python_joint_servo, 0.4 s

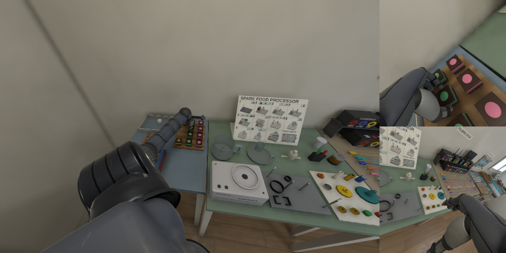R joints 82 41 -59 113 -121 100 -120, 542 -154 352, 0 0 -100, 100 0 0, 96, tips 15 -12 123, 21 106 124, 4 106 125, -13 107 122, -28 104 102. L joints 11 42 13 76 22 -64 25, 511 621 42, 0 0 -100, -75 -67 0, 22, tips 15 -21 124, 15 -72 125, 6 -44 68, -10 -41 61, -21 -40 55. Torso joints 760. Base. Head 54 41. Camera 100 68 659, 44 61 -66, 81 -59 0
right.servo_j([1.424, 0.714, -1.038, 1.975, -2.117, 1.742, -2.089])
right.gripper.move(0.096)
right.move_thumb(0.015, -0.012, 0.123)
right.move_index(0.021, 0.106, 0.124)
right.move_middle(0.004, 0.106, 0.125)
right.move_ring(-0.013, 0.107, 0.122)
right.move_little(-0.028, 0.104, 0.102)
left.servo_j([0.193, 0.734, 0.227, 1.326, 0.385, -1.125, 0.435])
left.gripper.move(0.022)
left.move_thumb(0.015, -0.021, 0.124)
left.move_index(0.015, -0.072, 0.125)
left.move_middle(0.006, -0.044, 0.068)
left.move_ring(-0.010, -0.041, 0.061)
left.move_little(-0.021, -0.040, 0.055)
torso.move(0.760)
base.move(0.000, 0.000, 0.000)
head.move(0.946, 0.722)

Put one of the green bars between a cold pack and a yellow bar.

right.servo_j([1.425, 0.715, -1.037, 1.978, -2.116, 1.743, -2.087])
left.servo_j([0.097, 0.768, 0.311, 1.506, 0.417, -1.249, 0.473])
left.gripper.move(0.007)
left.move_thumb(0.016, -0.025, 0.124)
left.move_index(0.015, -0.069, 0.125)
left.move_middle(0.006, -0.044, 0.069)
head.move(0.945, 0.722)
